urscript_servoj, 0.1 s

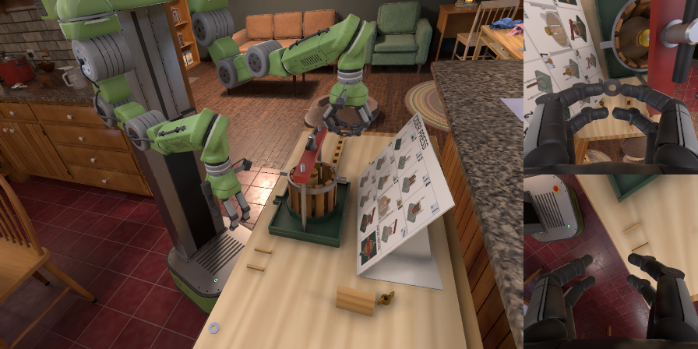R joints 0 -21 85 47 123 144 130, 489 -200 151, 0 0 -100, 99 -13 0, 49, tips 18 -33 147, 18 33 146, -18 33 147, -18 -33 146. L joints -5 33 65 14 56 -146 73, 631 156 269, 0 4 -100, -98 -18 -1, 19, tips 18 19 131, 18 -16 131, -18 -10 129, -18 10 129. Torso joints 720. Base. Camera 956 -526 668, -58 58 -58, 75 65 -11
servoj([0.0031, -0.3582, 1.4806, 0.8153, 2.1402, 2.5156, 2.2679]) # right
rq_move(155) # right
set_thumb([0.018, -0.033, 0.147]) # right
set_index([0.018, 0.033, 0.146]) # right
set_middle([-0.018, 0.033, 0.147]) # right
set_ring([-0.018, -0.033, 0.146]) # right
servoj([-0.0948, 0.5749, 1.1326, 0.2409, 0.9728, -2.5428, 1.2739]) # left
rq_move(217) # left
set_thumb([0.018, 0.019, 0.131]) # left
set_index([0.018, -0.016, 0.131]) # left
set_middle([-0.018, -0.010, 0.129]) # left
set_ring([-0.018, 0.010, 0.129]) # left
set_torso([0.720])
set_base([0.000, 0.000, 0.0000])

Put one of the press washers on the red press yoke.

servoj([0.0038, -0.3602, 1.4882, 0.8131, 2.1373, 2.5209, 2.2631]) # right
rq_move(156) # right
set_ring([-0.018, -0.034, 0.146]) # right
servoj([-0.2099, 0.6950, 1.0995, 0.1789, 1.0305, -2.6140, 1.4542]) # left
rq_move(247) # left
set_thumb([0.018, 0.017, 0.130]) # left
set_index([0.018, -0.012, 0.129]) # left
set_middle([-0.018, -0.011, 0.129]) # left
set_ring([-0.018, 0.012, 0.129]) # left
set_torso([0.718])
set_base([0.000, 0.000, -0.0003])
